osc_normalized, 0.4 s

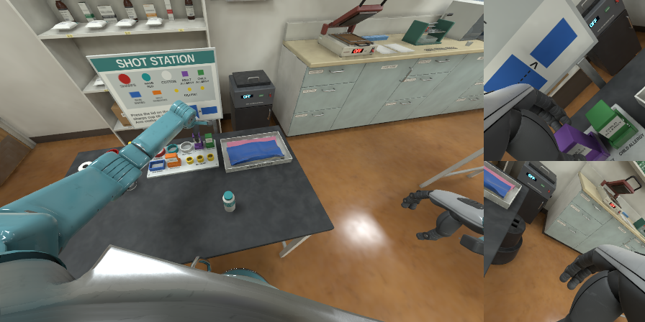R 357 -377 203, 0 0 -100, 100 -1 0, 62, tips 15 8 124, 21 86 125, 4 85 125. L 638 351 85, -2 2 -100, -91 -41 1, 42, tips 15 -18 124, 21 -75 125, 4 -75 125. Base. Camera 125 17 609, 61 14 -78, 22 -98 0

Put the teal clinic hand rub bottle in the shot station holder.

[0.000, 0.000, 0.000, 0.000, 0.000, 0.000, -0.31, 0.000, 0.000, 0.000, 0.000, 0.000, 0.000, 0.000, 0.000, 0.000, -0.077, -0.062, 0.200, 0.000, -0.001, -0.028, 0.02, -0.001, 0.014, 0.000, 0.000, -0.013, 0.000, 0.002, -0.014, 0.000, 0.000, 0.000, 0.000]
